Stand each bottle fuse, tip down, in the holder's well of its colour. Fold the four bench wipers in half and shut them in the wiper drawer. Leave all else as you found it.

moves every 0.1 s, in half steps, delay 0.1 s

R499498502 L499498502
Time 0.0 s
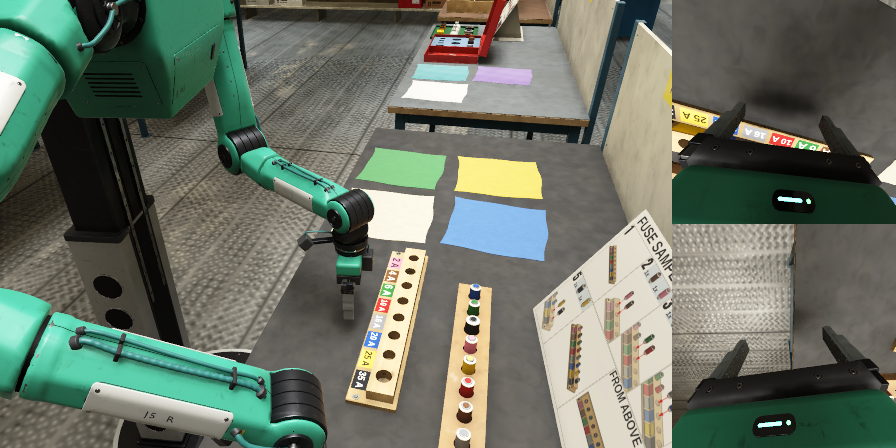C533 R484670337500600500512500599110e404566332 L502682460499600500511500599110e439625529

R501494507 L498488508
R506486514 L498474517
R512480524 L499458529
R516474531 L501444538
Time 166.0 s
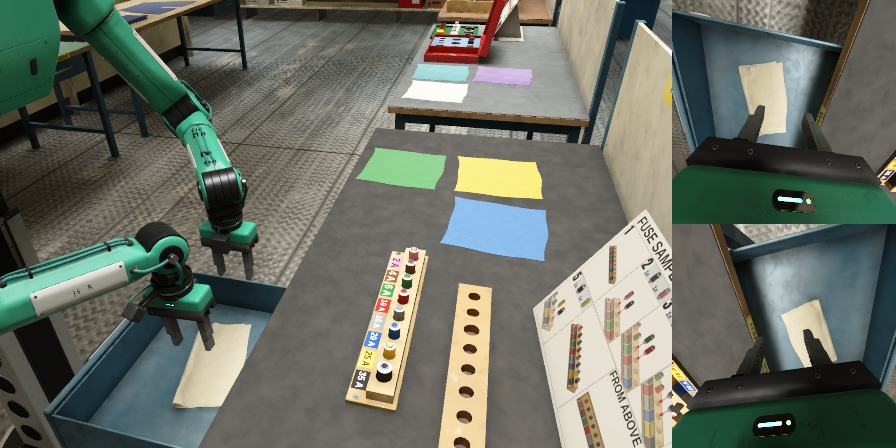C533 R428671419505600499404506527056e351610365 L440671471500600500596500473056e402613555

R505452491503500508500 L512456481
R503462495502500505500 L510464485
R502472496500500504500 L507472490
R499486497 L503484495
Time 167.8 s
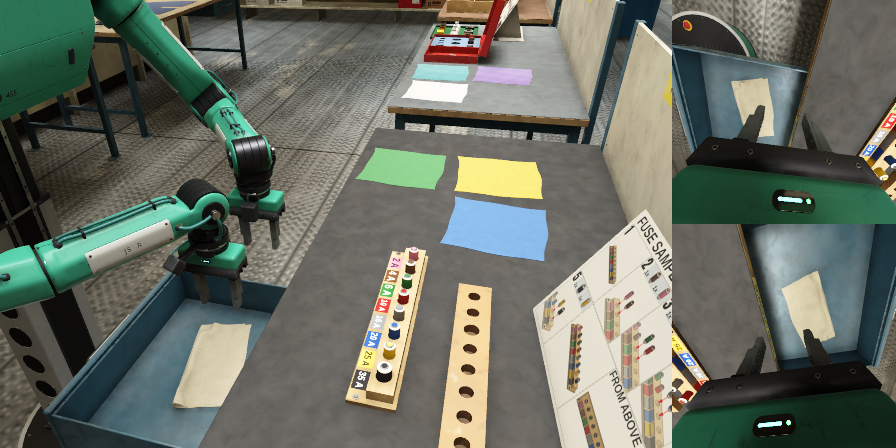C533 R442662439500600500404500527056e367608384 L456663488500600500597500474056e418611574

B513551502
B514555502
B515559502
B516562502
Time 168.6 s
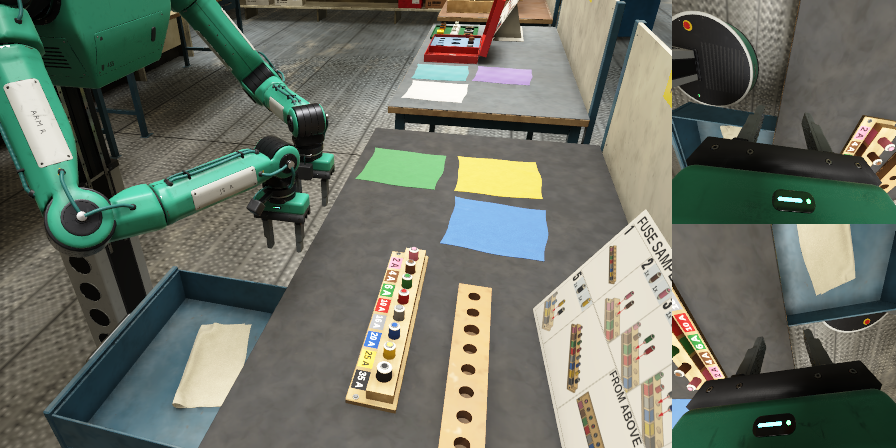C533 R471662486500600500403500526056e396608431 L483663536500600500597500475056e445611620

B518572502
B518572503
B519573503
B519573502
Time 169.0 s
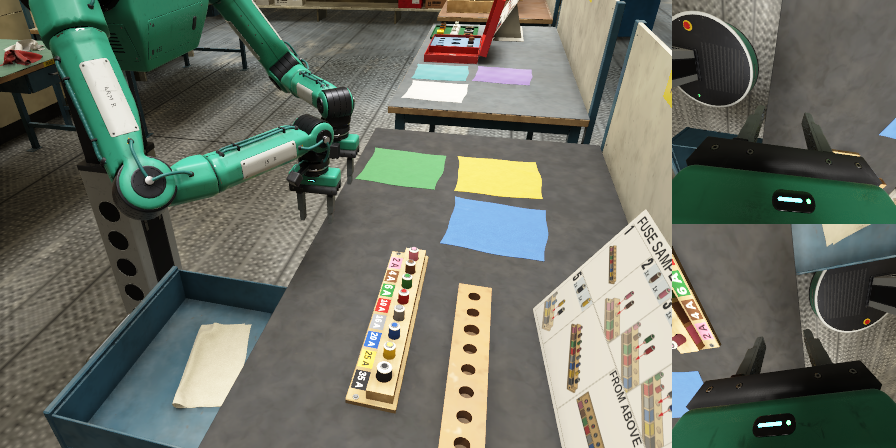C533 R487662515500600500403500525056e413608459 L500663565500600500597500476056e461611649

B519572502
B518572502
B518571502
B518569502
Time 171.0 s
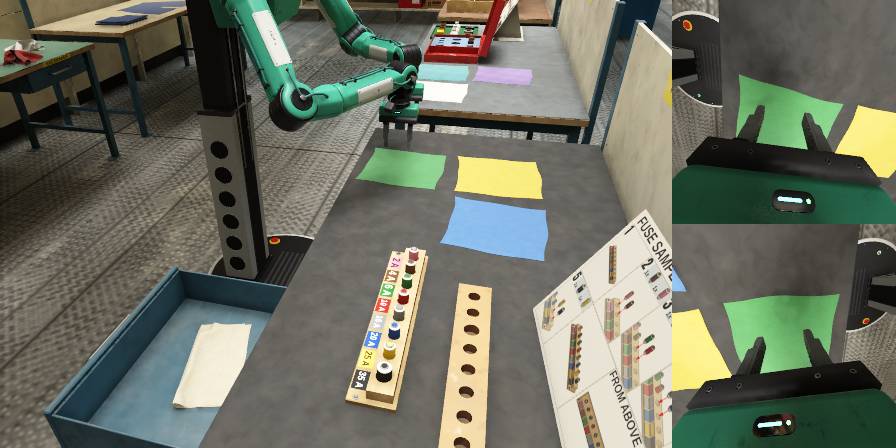C533 R541662611499600500403499523056e468608553 L553663661500600500597500478056e512611744

hold
hold
hold
hold
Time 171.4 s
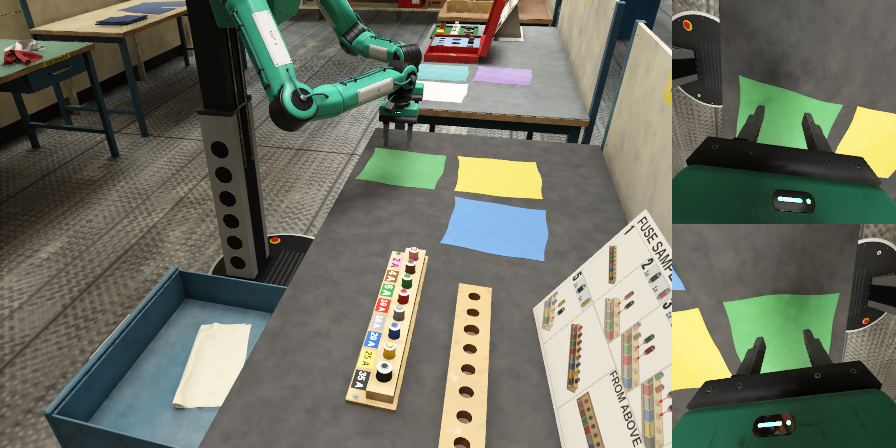C533 R541662611499600500403499523056e468608553 L552663661500600500598500478056e512611744

hold
hold
hold
hold
R499508497500502500497 L502506496500502500497
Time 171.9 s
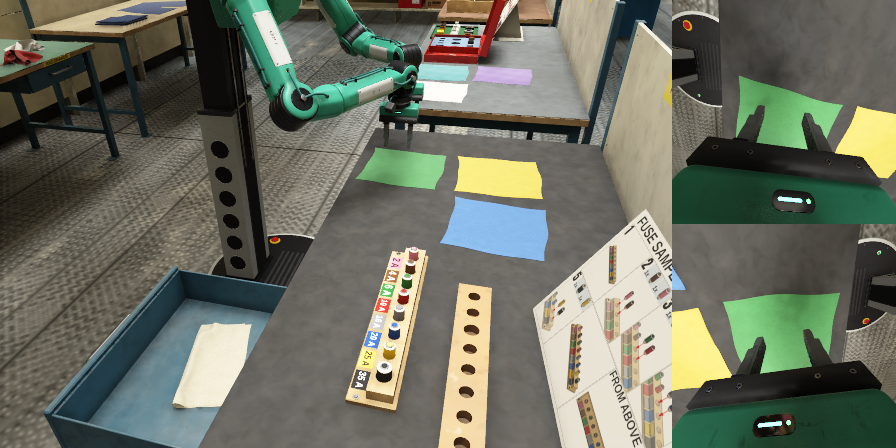C533 R541662611499600500403499523056e468608553 L552663661500600500598500478056e512611744

R501518494500504500493 L506516492500504500494
R501526489500504500500 L511524488500506500500
R503530486501506498496 L513530484500506500496
R502536483498508499500 L515534483500506500500
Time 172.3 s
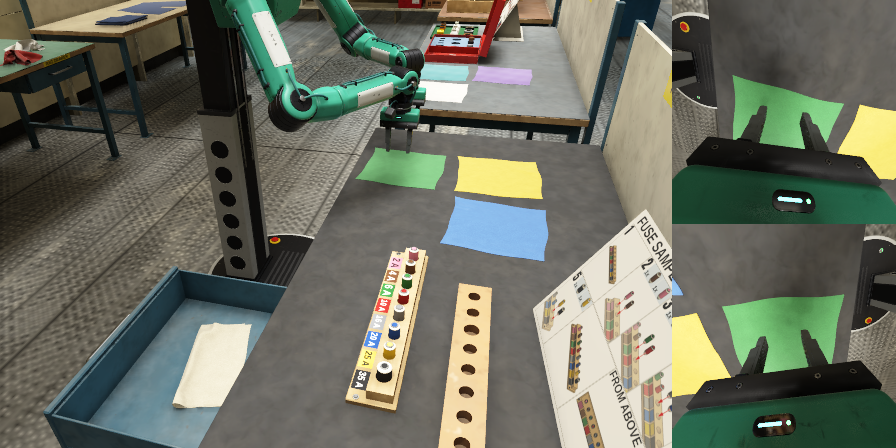C533 R542668609500600501404499526045e467608553 L555668658500600500597501474046e513612741

R504538484498508499495 L517538484500508500495
R503540486500506500500 L515538483498508499500
R502540487501506498500 L513538484499508497500
R502542492501506498500 L511540488501506498500
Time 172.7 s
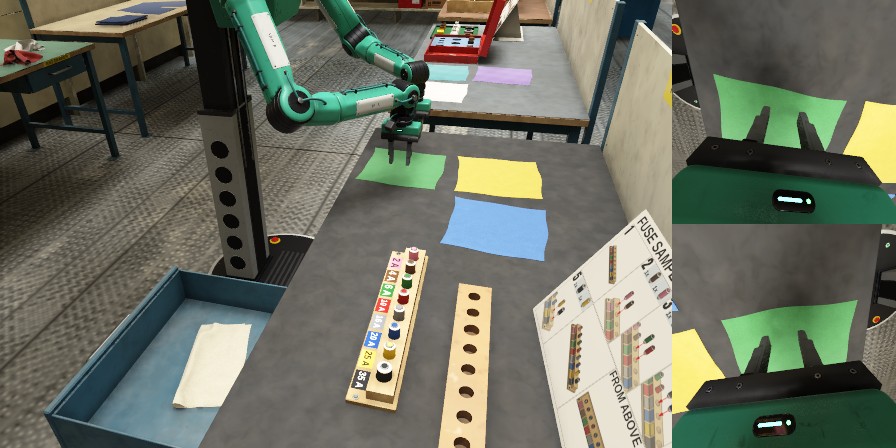C533 R543677605500600500405500531040e466610554 L559676655500600500595500469041e514612736

R501542494 L506542492500504500500
R499538497 L504540497
R498532499 L500534500
R497526501 L498526499
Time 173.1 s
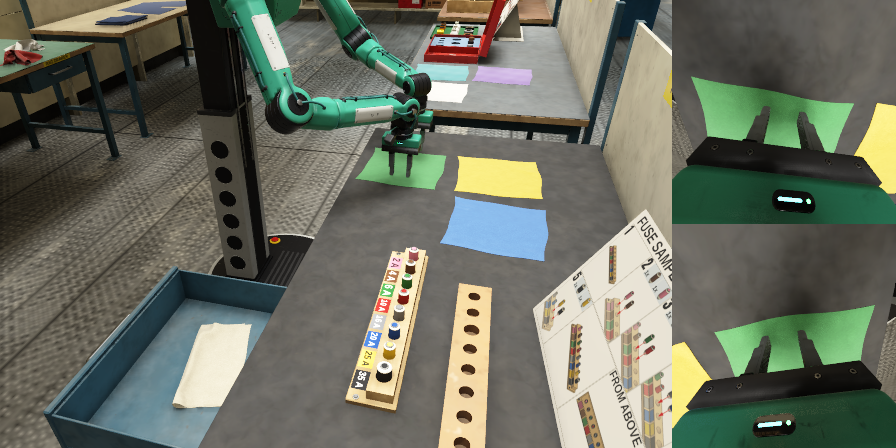C533 R543685605500600500406500533040e465611557 L560685654500600500594500467041e513613732

R499518502 L497518501
R499508502 L497510501
hold
hold
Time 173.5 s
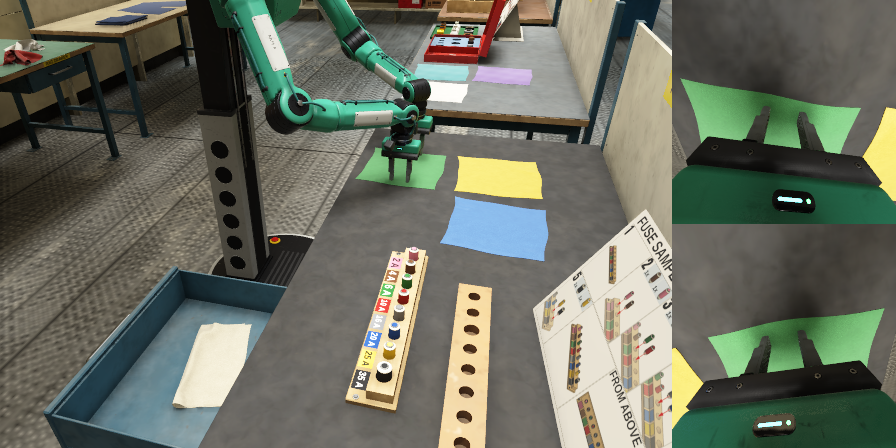C533 R543688605500600500406500533040e465611558 L560688654500600500594500467041e513613732

hold
R498498499
L499498502
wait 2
R499500502
R499502502 L497500501
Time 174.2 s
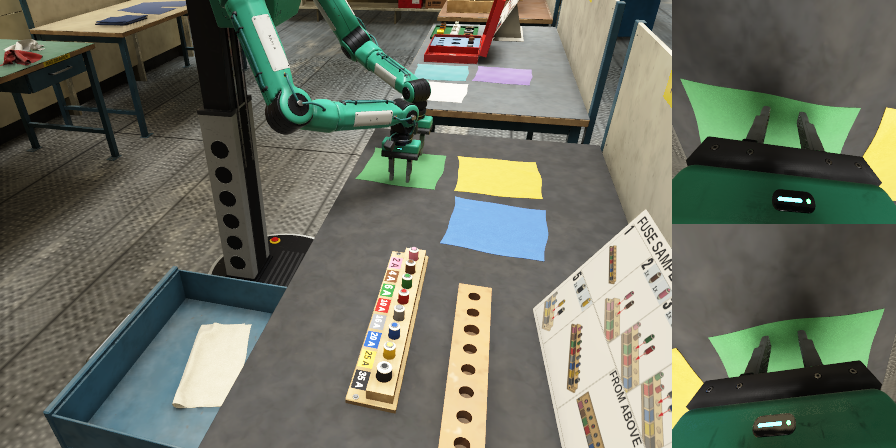C533 R543688604500600500406500533040e465611558 L560688654500600500594500467041e513613732

R499502502 L497504501
R497504501 L497506501
R497504501 L499504502
R497504501 L499504502
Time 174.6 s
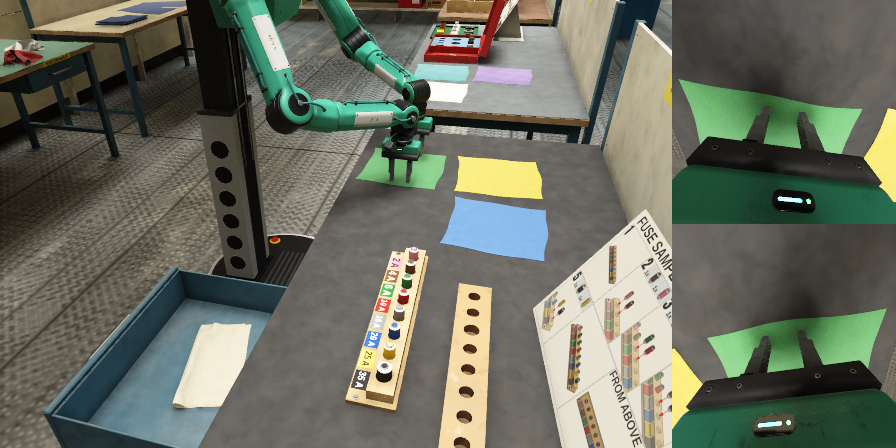C533 R543689605500600500406500533040e465612558 L560689654500600500594500467041e513613731

R498504499500500500492 L497504501500500500494
hold
L499504502500500500497
hold
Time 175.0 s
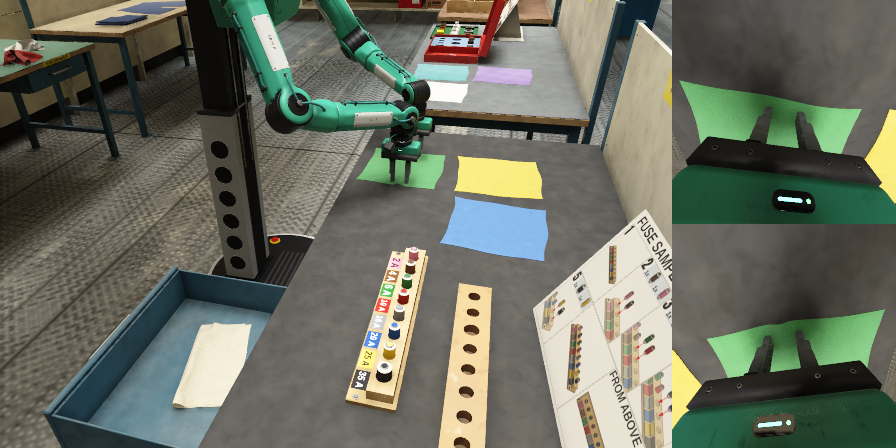C533 R543689605500600500405500533033e465612558 L559689654500600500594500467033e513613731

hold
hold
R498504499498500499494 L499504502500500500494
hold
R498504499500500500500
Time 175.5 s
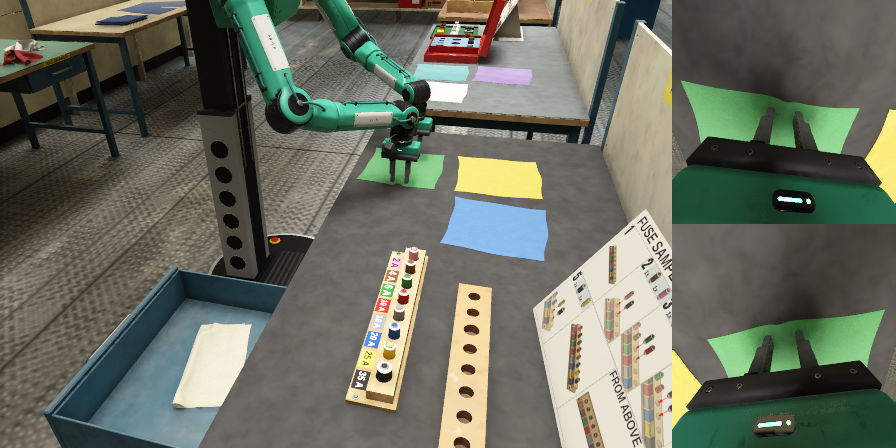C533 R543689605500600500405500533028e465612558 L560689654500600500594500467028e513613731

hold
R500502500500500500493 L499504502500500500493
hold
R498504499
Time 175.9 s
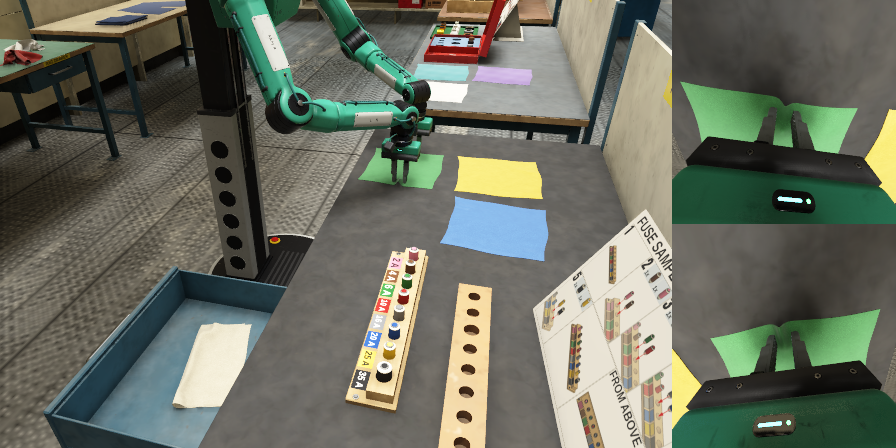C533 R543689605500600500405500533022e466612558 L560689654500600500594500467022e513613731

hold
R498504499500500500494 L497504501500500500494
hold
hold
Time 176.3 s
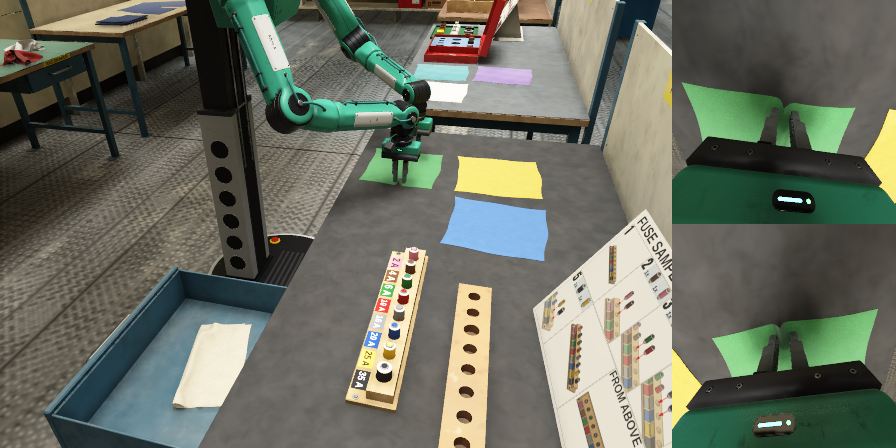C533 R543689605500600500405500533017e466612558 L560689654500600500594500467017e513613731

hold
R498504499500500500493 L497504501500500500493
hold
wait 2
R498504499498500499497 L499506502500500500496
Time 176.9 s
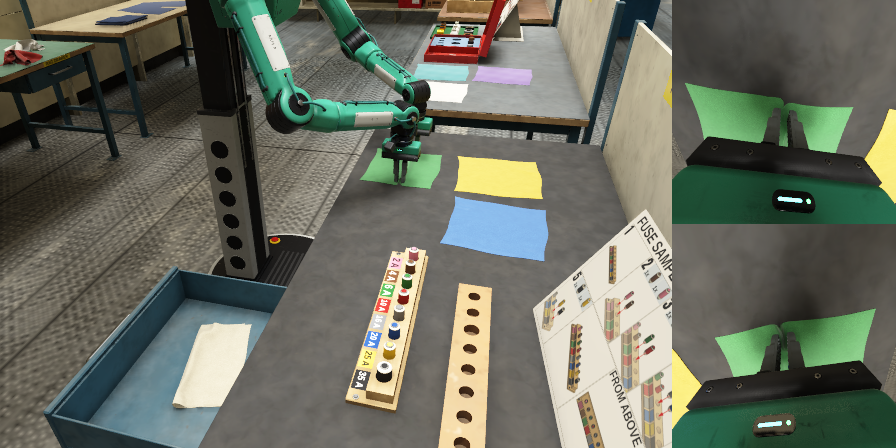C533 R543689605500600500405500533010e466612558 L560689654500600500594500467011e513613731

R498504499498500499497
L498504504
hold
hold
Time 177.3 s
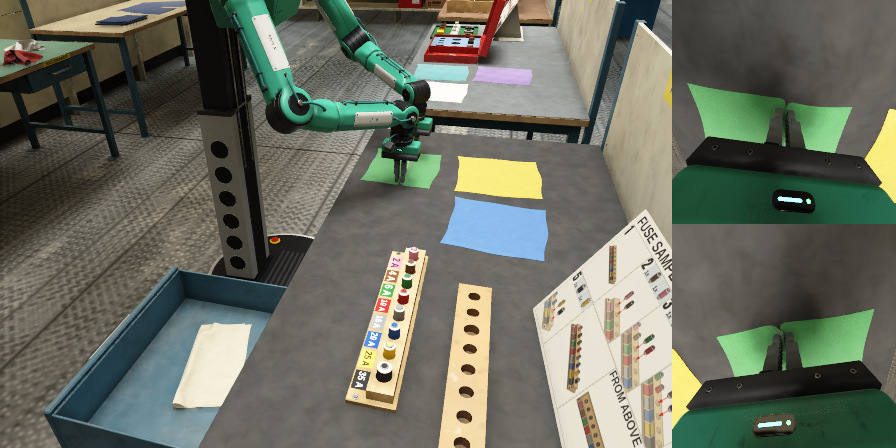C533 R543689605500600500405500532006e466612558 L560689654500600500594500467006e513613731

R496504498
hold
hold
R496504498500500500495
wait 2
R496506498 L498506504
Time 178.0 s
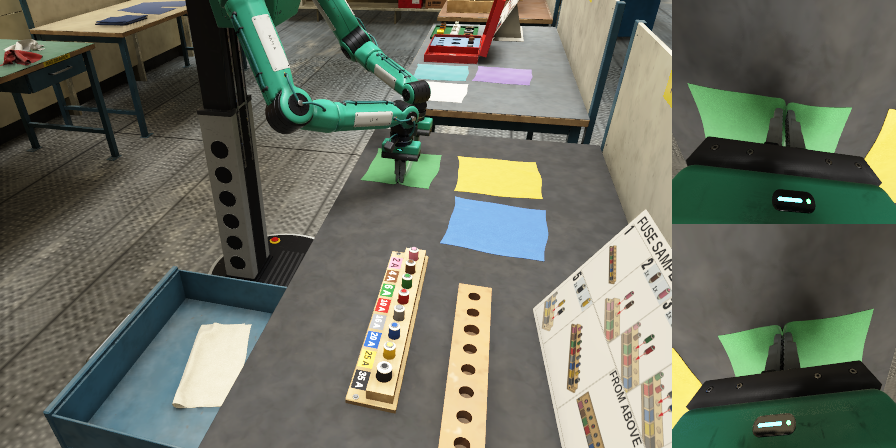C533 R543689605501600500405501532002e465612558 L560689654500600500594500467006e513613731

hold
hold
L498504504
R496504498
hold
hold
L498506504
R496506498
hold
L498504504
R496504498
hold
hold
R496506498 L498506504
hold
R496504498
L499504502
hold
R496506498
hold
hold
R496504498
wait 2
R496506498
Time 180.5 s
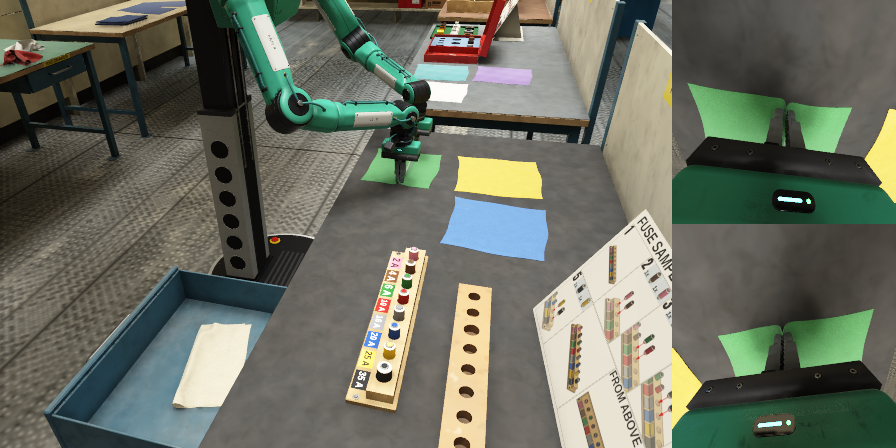C533 R543689605501600500405501532002e465612558 L560689654500600500594500467006e513613731

hold
R496504498
hold
hold
R496506498
hold
hold
R496504498
hold
R496506498
hold
hold
R496504498
hold
R496506498
hold
hold
hold
R496504498
L498506504
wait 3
L498504504
R496498498 L498498504
R496490498 L498490504
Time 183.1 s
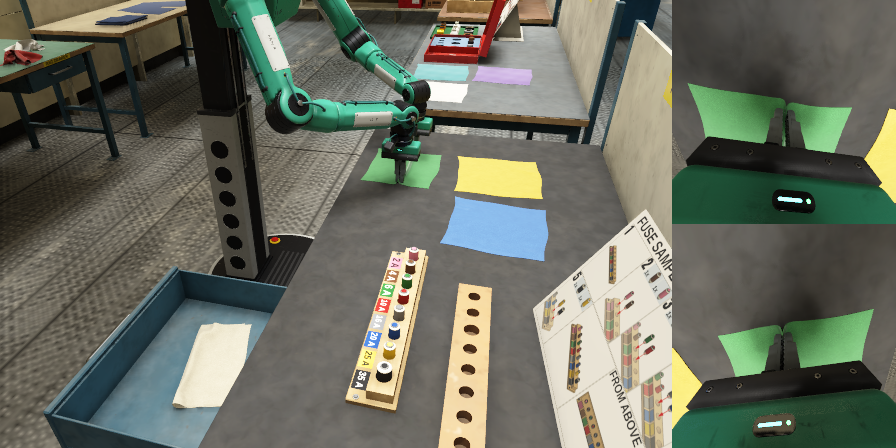C533 R543689605501600500405500532002e465612558 L560689654500600500594500467005e513613731

R496480498 L499482502500500500495
R498472499 L497474501
R497468501 L497468501
R497468501 L496466503499500497500
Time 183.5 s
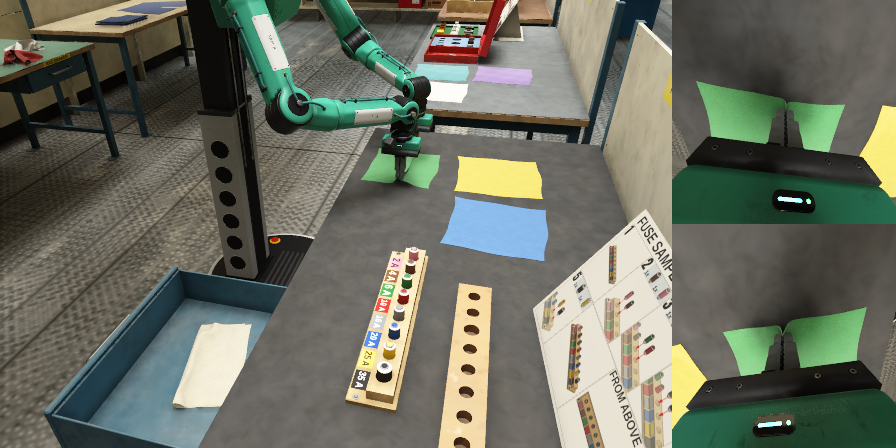C533 R543684605500600500405500532002e465611556 L559684654500600500594500467002e513613733

R497466501497500496500 L497466501498500495500
R497466501496500494500 L497466501498500495500
R497468501497500492500 L497466501496500494500
R497468501499502493500 L497468501497500492500
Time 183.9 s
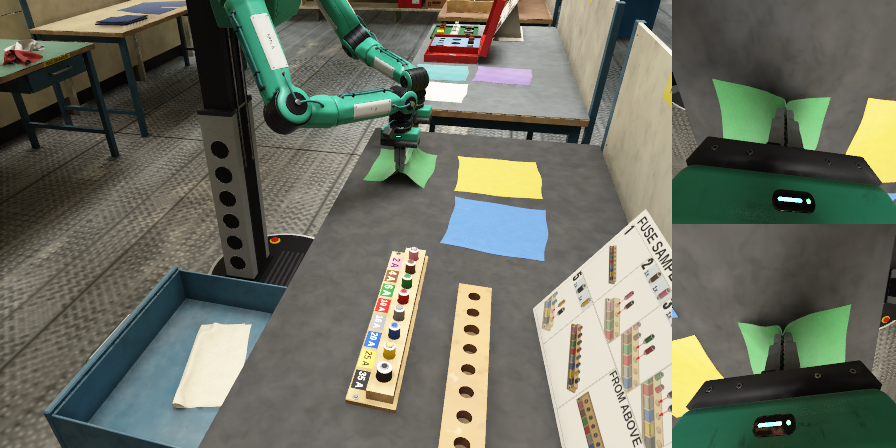C533 R543677605504600499406505532002e464610554 L559677654504600498594496467002e513612736

R496466500496502494500 L496468503497500492500
R496466500496500494500 L496466503497500492500
R497466501496500494500 L496466503496498494500
R497468501496500494500 L497468501498498495500
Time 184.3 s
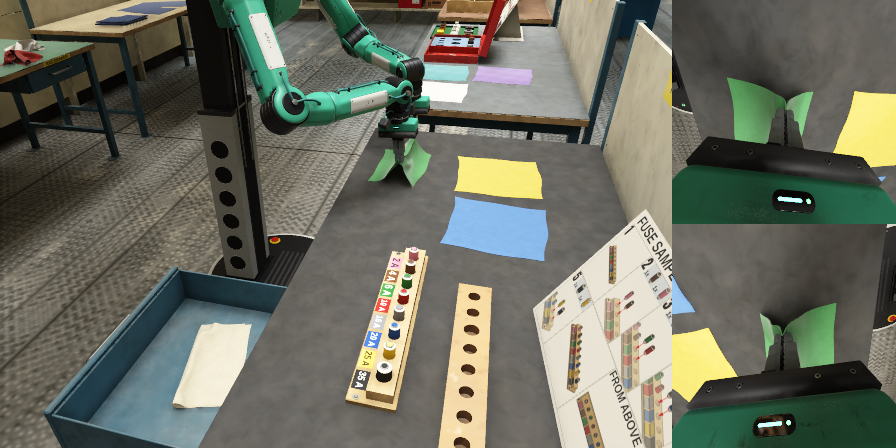C533 R542670605509600497406510533002e463609551 L559670654509599496594490468002e513612740

R497468501497500492500 L497468501499500493500
R496466500497500492500 L497466501497500492500
R496466500496500494500 L496466503497500492500
R496466503496500494500 L496466503497500492500
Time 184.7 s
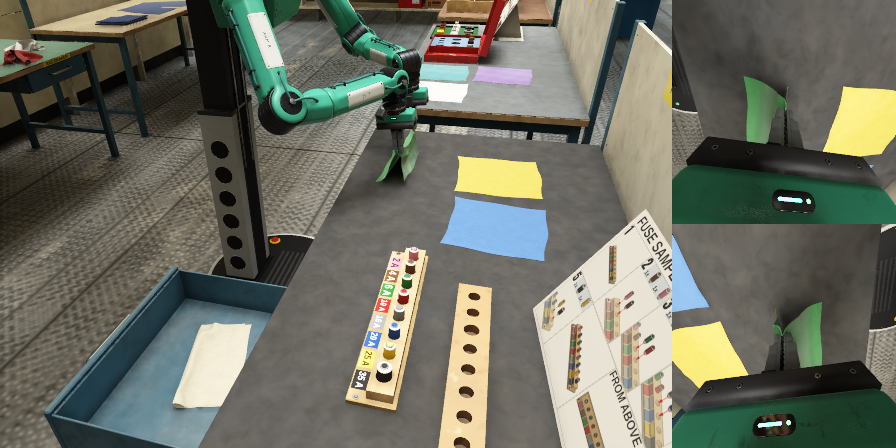C533 R542663605514599495407515533002e462608549 L559663654515599495593484468002e513611742

R497466501496500494500 L497466501497500492500
R497466501497500492500 L497466501496500494500
R497466501499500493500 L496466503498500495500
R496468500498500495500 L496466503499500493500
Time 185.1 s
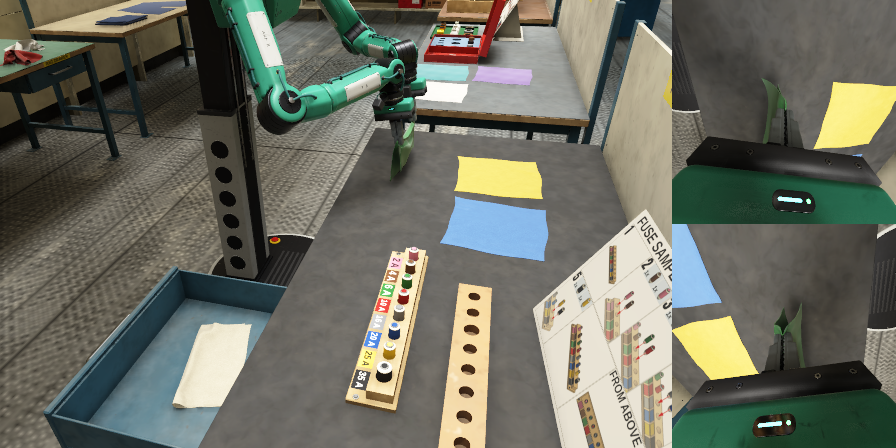C533 R542656605519598493408521532002e461607547 L558656654519598493593479468002e514610744

R496470500496500494500 L497470501497500492500
R497474501496500494500 L497474501498500495500
R497480501 L496480503498500495500
R497484501499500497500 L497484501
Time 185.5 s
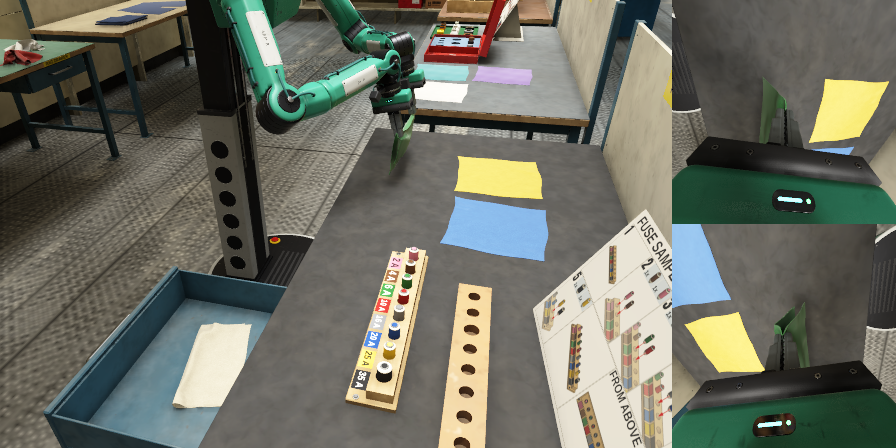C533 R542651605523597492408524532002e461606546 L558651654524597492591475469002e514609746

L497492501
hold
hold
hold
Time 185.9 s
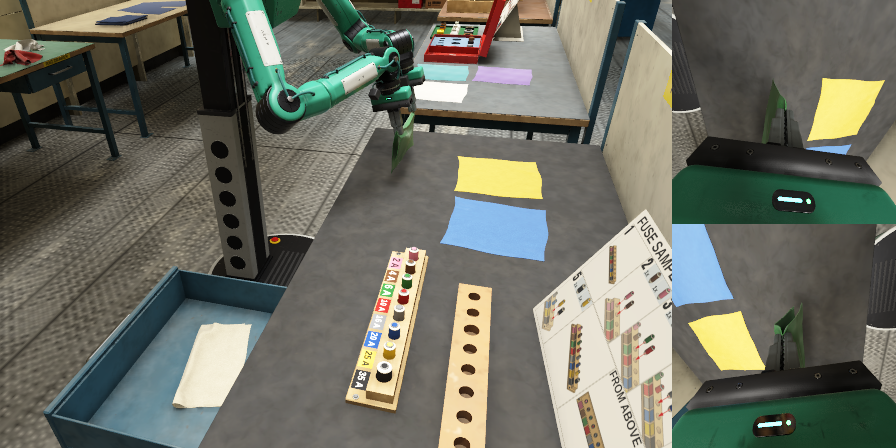C533 R542650605524597492409525532002e461606546 L558650654524597491591474469002e514609746

hold
hold
R497498501
hold
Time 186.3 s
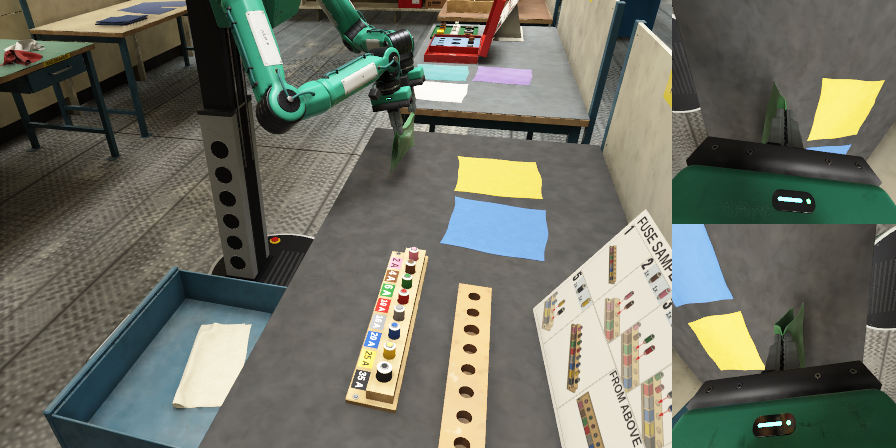C533 R541650605524597492409525532002e461606546 L558650654524597491591474469002e514609746

hold
hold
B499498500
B498494500
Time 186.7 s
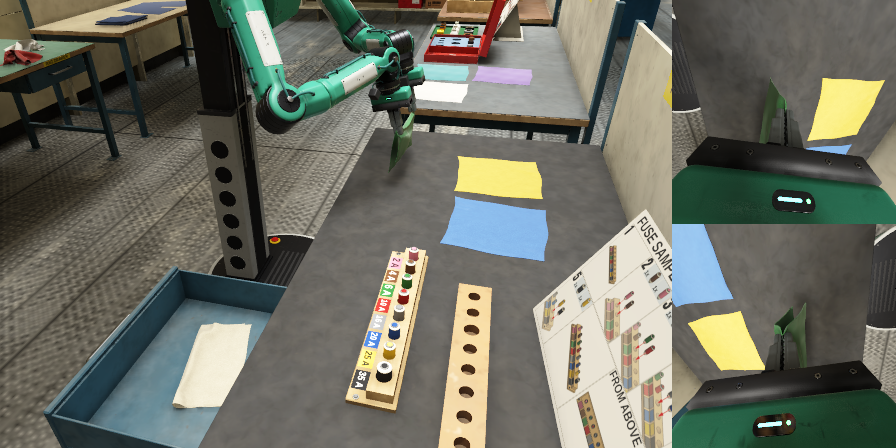C533 R541650605524597492409525532002e461606546 L558650654524597491591474469002e514609746

R497498501 B497489501
B495484501
B493478501
B492473501
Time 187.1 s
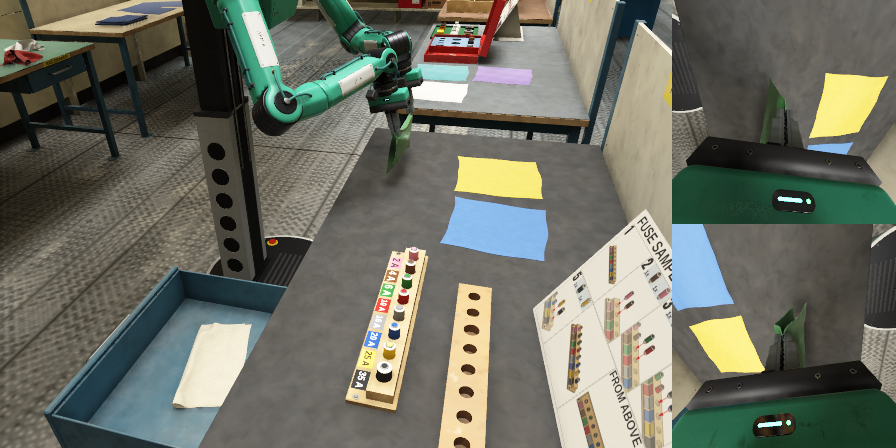C533 R538650600524597491409525532002e458606540 L554650649524597491591474469002e510609740

B491469501
B489464501
B488460502
B487456503
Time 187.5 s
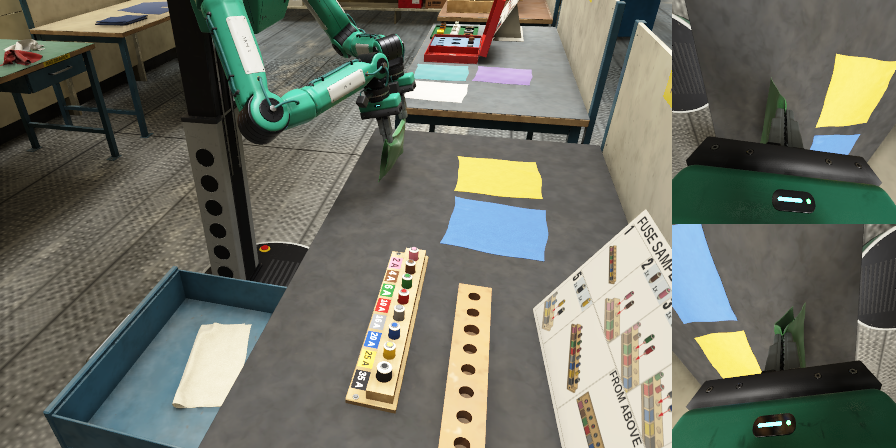C533 R530650587524597492408525531002e450606527 L546650636524597492592474469002e502609727

B485451502
B484447502
B483444502
B483442503
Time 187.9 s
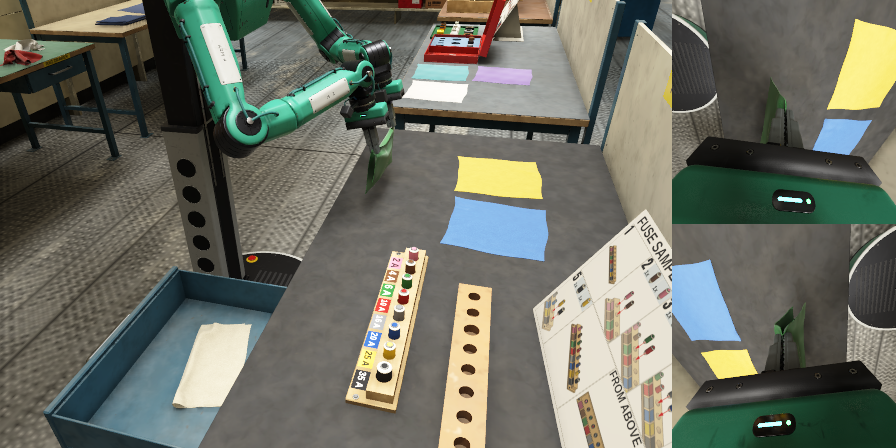C533 R519650567524597492408525531002e439606507 L534650617524597492592474470002e489609708

B482438503
B481436503
B479434503
B479432503
